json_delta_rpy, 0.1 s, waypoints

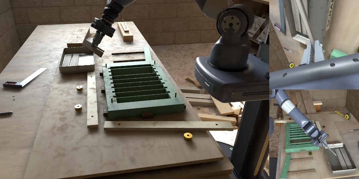R 597 -338 139, 52 24 -82, -75 -32 -57, 7. Base. Camera 564 835 520, -13 -87 -48, -99 15 0

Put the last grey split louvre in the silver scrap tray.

{"arm": {"position": {"x": 53.5, "y": -48.3, "z": -10.0}, "rotation": {"roll": -1.0, "pitch": 0.9, "yaw": -19.4}, "grip": 0.00}, "base": {"forward": 0.1, "left": 0.1, "turn_left": 0.1}}
